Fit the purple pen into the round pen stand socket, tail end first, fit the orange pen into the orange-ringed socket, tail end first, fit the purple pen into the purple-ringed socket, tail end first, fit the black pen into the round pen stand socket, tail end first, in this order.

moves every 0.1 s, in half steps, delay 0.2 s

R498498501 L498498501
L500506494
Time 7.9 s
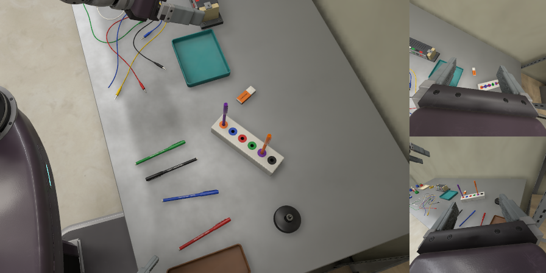C567 R490662247561518577578504438094e489598177 L495637374578556527546478414094e427543335

L504518484500502500494
L511532472502506506500
L516546460503510512479
L518558452504516515500
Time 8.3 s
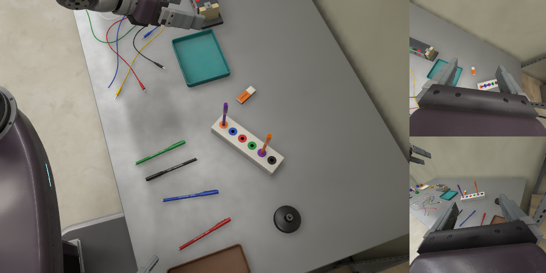C567 R490662247561519577578504438094e489598177 L496639372578556526545478413088e428544335

L518568445506522521479
L520572443504526524500
L521572440505526526483
L519572441505526526500
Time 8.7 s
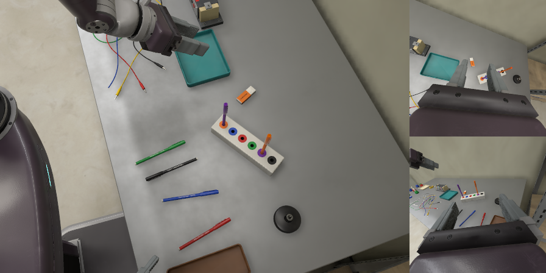C567 R490662247561519577578504438094e489598177 L500653361573566519535487407046e435550335

L517572441507526525500
L519570447506522521500
L521566453502516516500
L520556466501510510500
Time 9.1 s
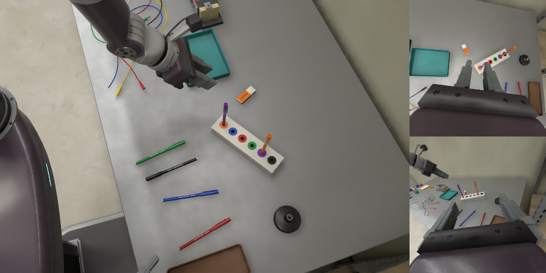C567 R491662247561519577578504438094e489598177 L505669348562578509518497402029e446558333

L516542483501506504500
L509524494
L502508499
L498500501
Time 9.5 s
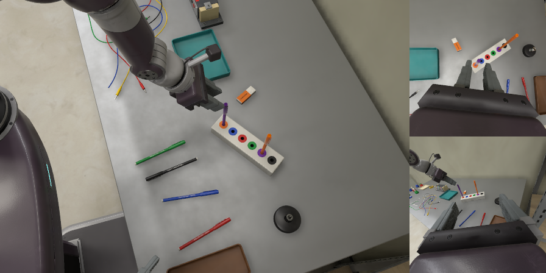C567 R491662247561519577578504438094e489598177 L509681342557582506512499401029e454567331

hold
hold
hold
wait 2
L496496501
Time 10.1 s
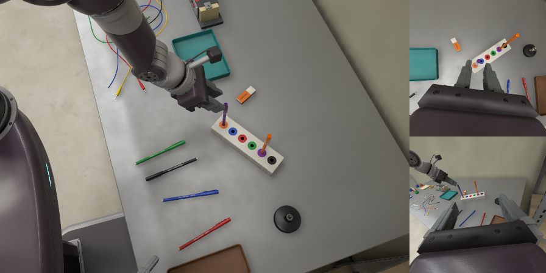C567 R491662247561519577578504438094e489598177 L510682342557582506512499401029e455568331

hold
hold
L500502500
L504514501
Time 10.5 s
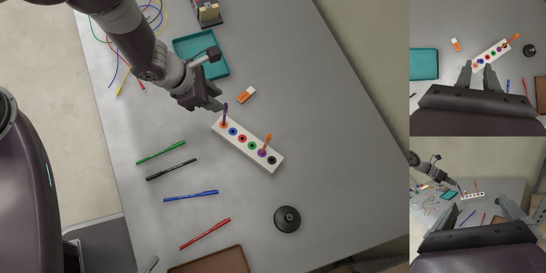C567 R490662247561519577578504438094e489598177 L510681342557582506512499401029e455568331

L511528501
L519538503502498499500
L524544504
L519538503
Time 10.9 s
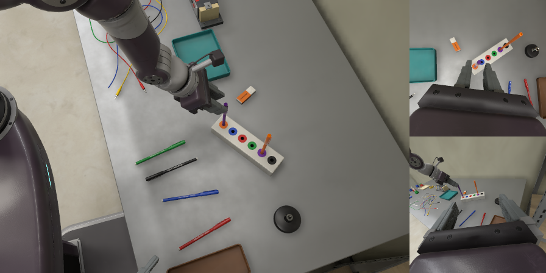C567 R490662247561519577578504438094e489598177 L512686342557582506512499401029e457571332

L513526503
L504512501
hold
L498498501
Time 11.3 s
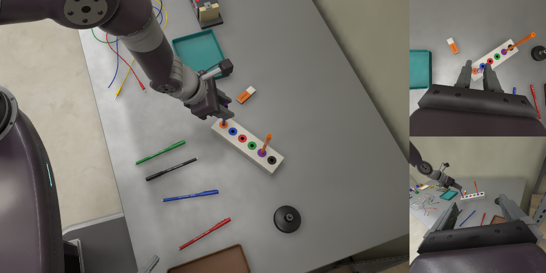C567 R491662247561519577578504438094e489598177 L516694343557582507512500401029e461580332

hold
L498498501500500500471
hold
hold
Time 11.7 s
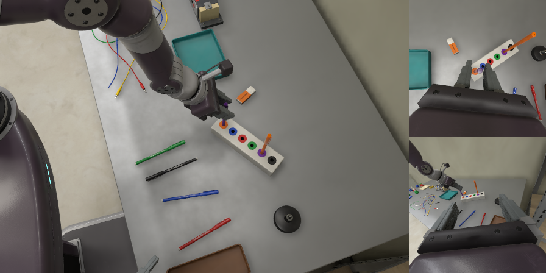C567 R490662247561519577578504438094e489598177 L516694343557582507512500401028e461580332

hold
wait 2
L498484501e489492497
L498468501e484478494
L498454501e479464491
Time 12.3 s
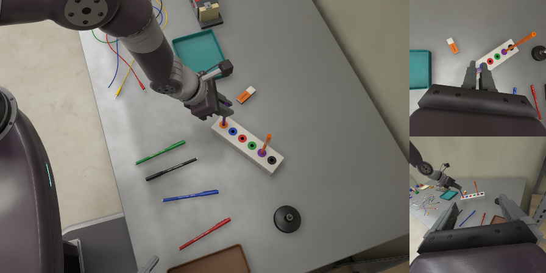C567 R491662247561519577578504438094e489598177 L516693343557582507512500401013e461580332

L501448496
L514450475500502500500
L528460451
L542476433500504500500
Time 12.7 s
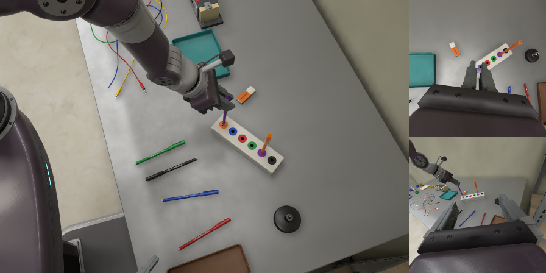C567 R490662247561518577578504438094e489598177 L516683342557582507512500401013e457573330

L550488422499506498500
L546494425499506498500
L540496433500506500500
L538498434500506500500
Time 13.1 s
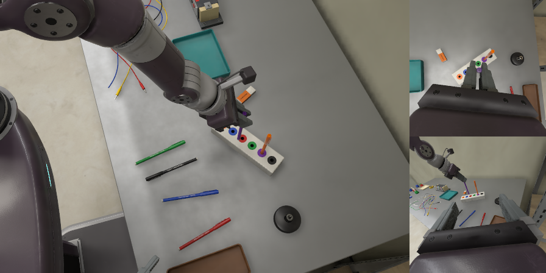C567 R491662247561519577578504438094e489598177 L526679327557582505509500400013e458571321

L542496426501506498500
L547496419501506498500
R498498501 L549496412504504499500e494558456
L550492416501506498500
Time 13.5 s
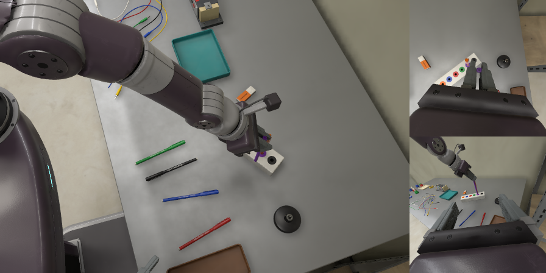C567 R490662247561519577578504438094e489598177 L536680311557582501504498400013e456579312

L552498416499508498500
L549500421499508498500
L543502428
L534506441498502499500
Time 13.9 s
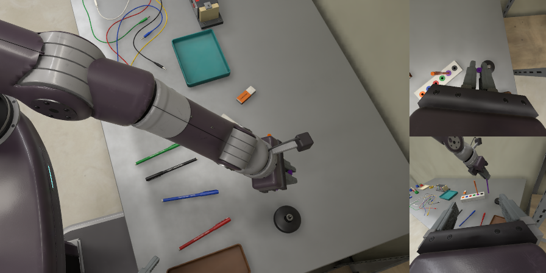C567 R491662246561519577578504438094e489598177 L547679292557582500499500400013e458588303

L523514461
L514520475
L506520490
L498516501
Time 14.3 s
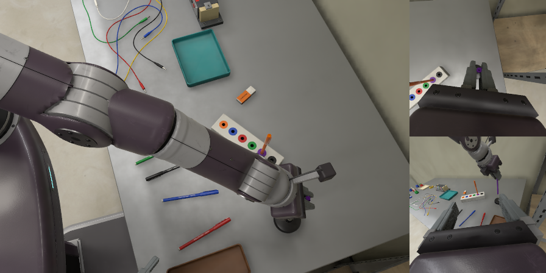C567 R491662246561519577578504438094e489598177 L554682281557582499498500400013e464595297

L497506503
hold
hold
hold
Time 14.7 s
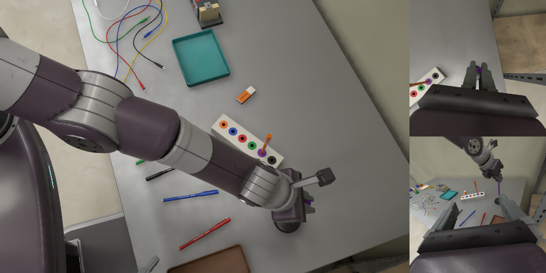C567 R491662247561519577578504438094e489598177 L554684280557582498498500400013e465598296

hold
L498500501
L495502497
L491504496
L491506498
L496508499
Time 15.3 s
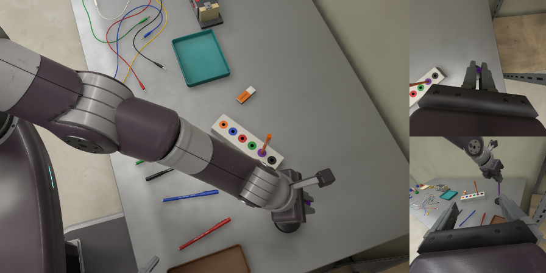C567 R491662247561519577578504438094e489598177 L554685279557582498498500400013e465598296

L498508501
L499508502
L497510503
L496510501
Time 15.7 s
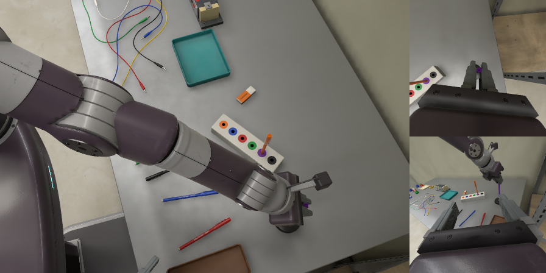C567 R491662247561519577578504438094e489598177 L554687279557582498498500400013e465600295

L496510501
L498510501
L499508502
L499508502
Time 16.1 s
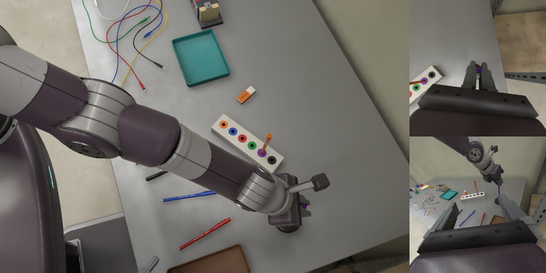C567 R491662247561519577578504438094e489598177 L553689279557582498498500400013e465602295

L496508501
L498508501
L498510501
L498510501
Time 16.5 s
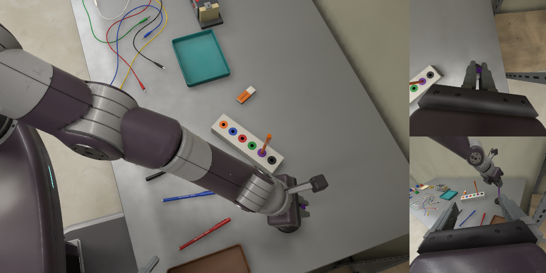C567 R491662247561519577578504438094e489598177 L553692279557582498498500400013e466604295

L496508501
hold
L497502503
hold
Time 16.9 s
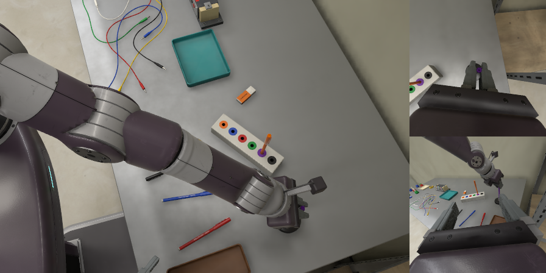C567 R491662247561519577578504438094e489598177 L554694279557582498498500400013e466606295

hold
L498498501
hold
hold
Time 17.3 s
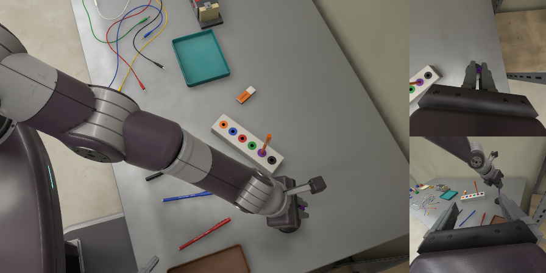C567 R491662247561519577578504438094e489598177 L554694279558582498498499400013e466606295

hold
L497498503500500500515
hold
hold
L498498501
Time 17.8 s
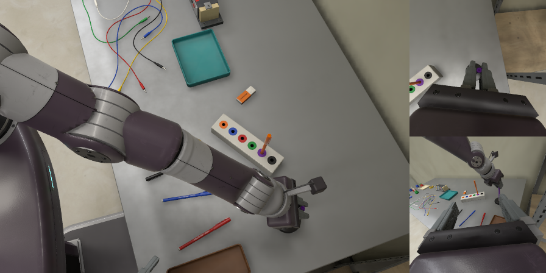C567 R491662247561519577578504438094e489598177 L554694279557582498498500400027e466606295

hold
hold
hold
L496496501
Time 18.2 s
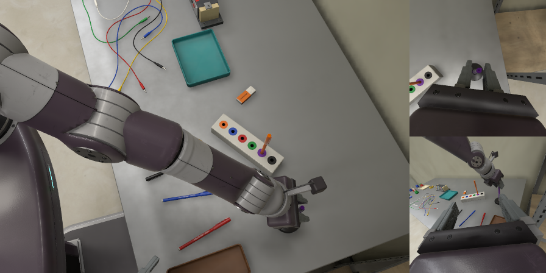C567 R491662247561519577578504438094e489598177 L554694279557582499498500400028e466606295

L490486501
L480474501
L470456504
L463442508
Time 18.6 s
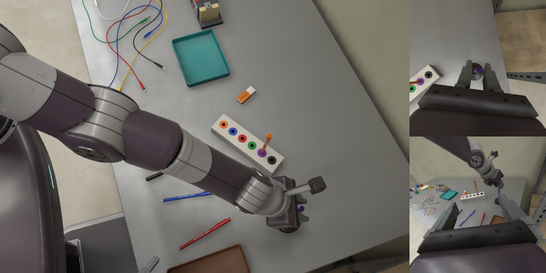C567 R491662247561519577578504438094e489598177 L553693279557582498498500400028e465605295

L455442533501494502500
L450452561499486502500
L454470585499480502500e471452533
L459488600499478504500
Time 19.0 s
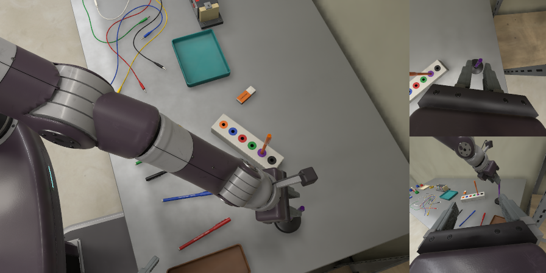C567 R491662246561518577578504438094e489598177 L546682282558582499499500400028e458594297

L462496604501476504500
L462498604501476504500
L467498594501480502500
L472504582501486502500
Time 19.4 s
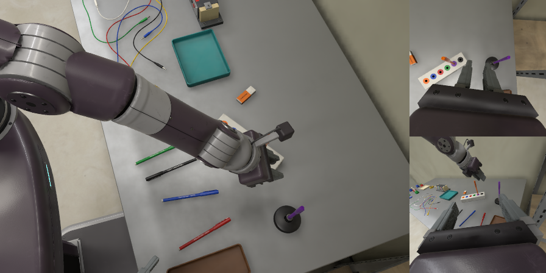C567 R491662247561518577578504438094e489598177 L537678301556583507515499401028e452586305

L486514557501492502500
L499524535
L505516517
hold
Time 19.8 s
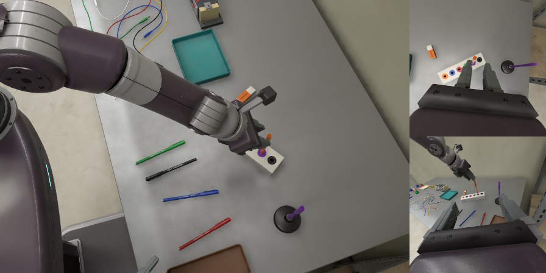C567 R490662247561518577578504438094e489598177 L532680318554584513525499403028e450585311

hold
hold
L496498501
hold
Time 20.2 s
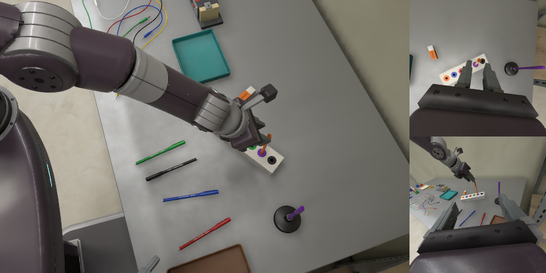C567 R491662247561519577578504438094e489598177 L533682320553584513525499403028e451586312

hold
L507512502
L516528504
L520540507499498498500e530534502
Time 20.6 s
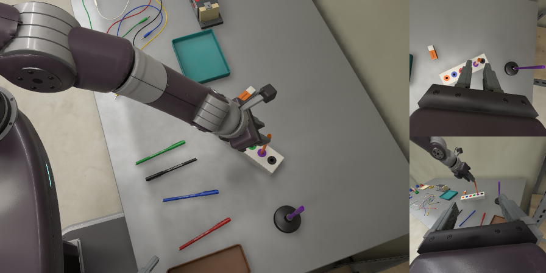C567 R491662247561519577578504438094e489598177 L533682320553584513525499403028e451586312

L525544508
L520540505
L512528505501500498500
L505512503
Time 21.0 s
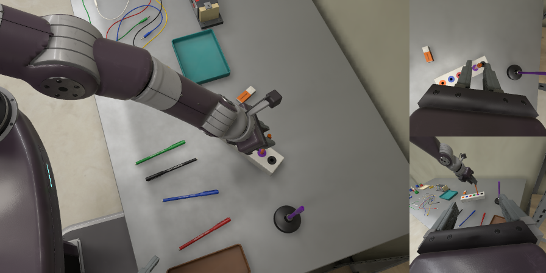C567 R491662247561519577578504438094e489598177 L538690321553584514526499404028e457593313

hold
hold
hold
hold
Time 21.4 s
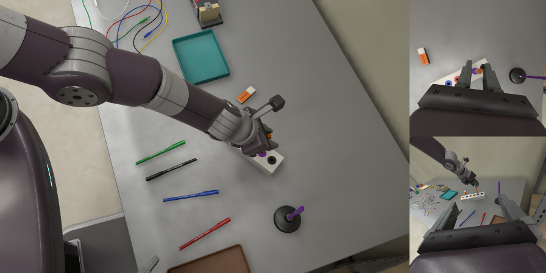C567 R491662247561519577578504438094e489598177 L540694322554583514526499404028e459598313

L499498502500500500472
hold
hold
L496500501
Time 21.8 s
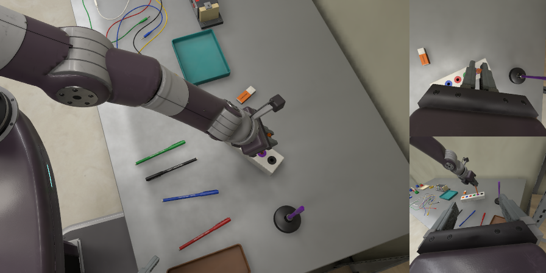C567 R491662247561519577578504438094e489598177 L540694322554583514526499404014e459598313

hold
hold
L498484501
L498466501
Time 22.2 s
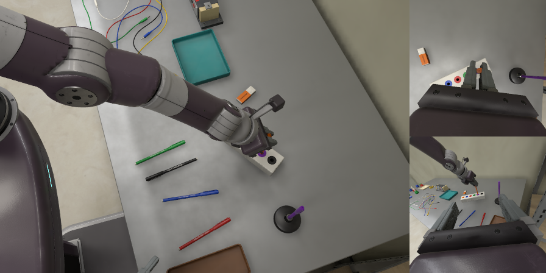C567 R491662247561519577578504438094e489598177 L540694322554583514526499404013e459598313

L497450503
L491444506
L471448522498494501500
L449460543498488501500
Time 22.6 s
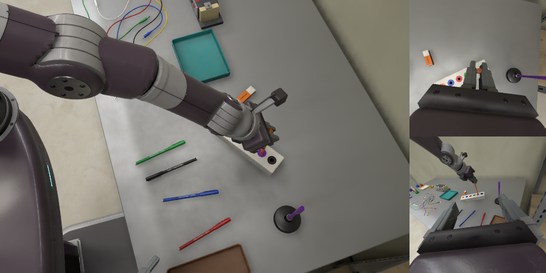C567 R491662247561518577578504438094e489598177 L540686322554583514526499403013e458592313

L431478560501482502500e453470517
Re499500502 L421492569501480502500e455476518
L423500566500480500500e463478518
L433504557500482500500e478480518
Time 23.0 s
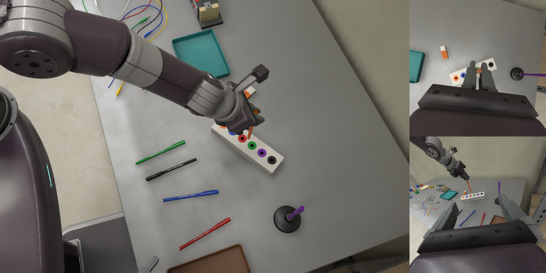C567 R491662247561518577578504438094e489598177 L529679331552583519535499406013e450583315

L451516540501488502500e494490516
L471524524e506502513
L485526512e508512508
L493520504e507512504
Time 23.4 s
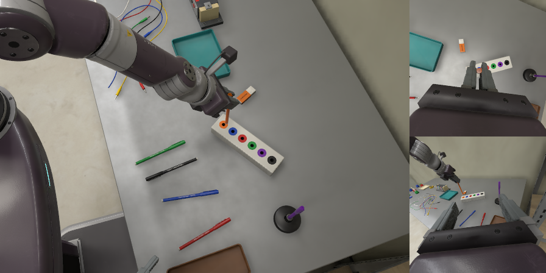C567 R490662247561518577578504438094e489597177 L517681342550583524545499410013e445579319

Le504508501
hold
hold
hold
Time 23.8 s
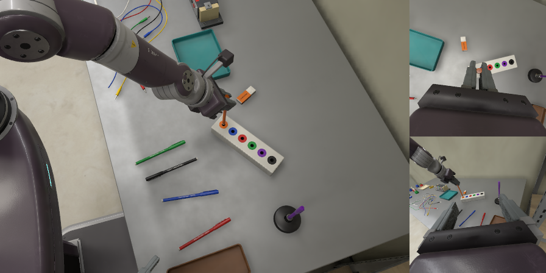C567 R491662247561519577578504438094e489597177 L516685343550583524545500411013e446581320

L498500501
hold
hold
hold
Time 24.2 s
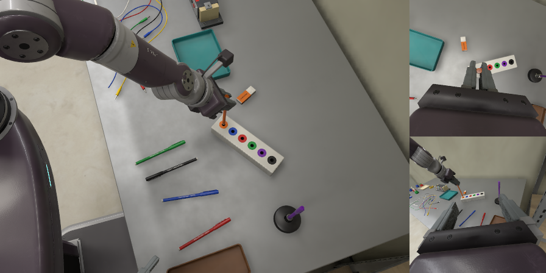C567 R491662247561519577578504438094e489597177 L516685343550583524545499411013e446581320

L498500501
L498504501
L498506501
L498508501
L498510501
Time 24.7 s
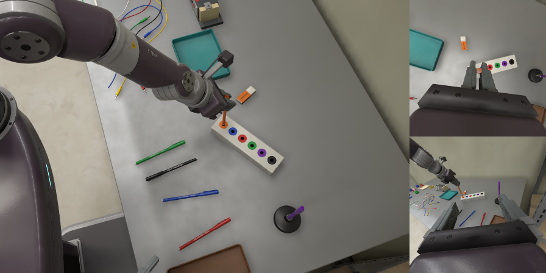C567 R491662247561519577578504438094e489597177 L516686343550583524545499411013e446582320

L498510501
L498508501
L496508501
L496510501
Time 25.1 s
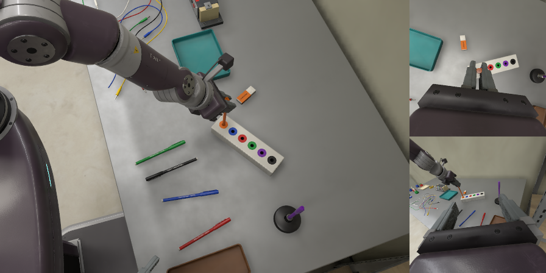C567 R491662247561519577578504438094e489597177 L516688343549583524545500411013e447583320

L498510501
L498510501
L498510501
L498508501
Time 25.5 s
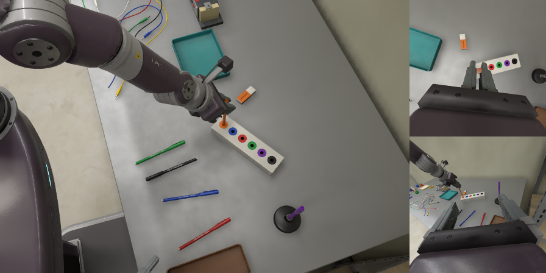C567 R491662247561519577578504438094e489597177 L516691343549583524545500411013e448585321

L498510499
L498510499
L498508501
L496506501
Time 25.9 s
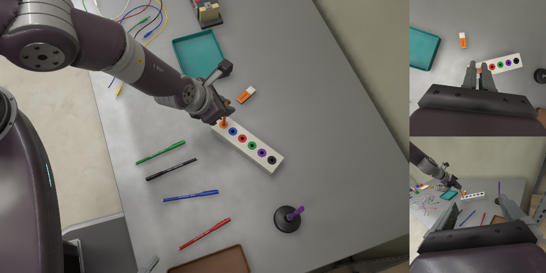C567 R491662247561519577578504438094e489597177 L516693343549583525545500411013e448587321

hold
L496502501
hold
hold
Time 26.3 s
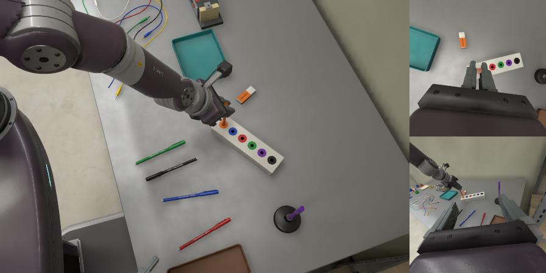C567 R491662247561519577578504438094e489597177 L516694343550583525545499411013e449588321

L498498501500500500500
hold
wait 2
L498498501500500500515
hold
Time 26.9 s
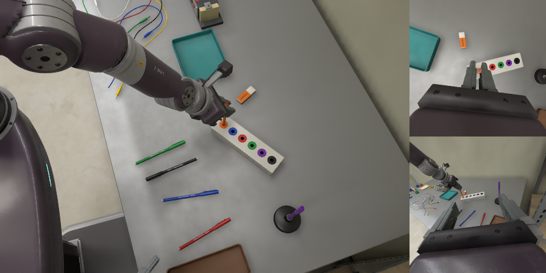C567 R491662247561519577578504438094e489597177 L516694343550583525545500411013e449588321

hold
hold
hold
hold
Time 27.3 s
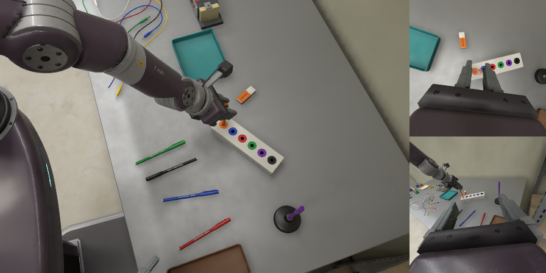C567 R491662247561519577578504438094e489597177 L516694343550583525545500411028e449588321

hold
L491486496
L481472493
L474454486
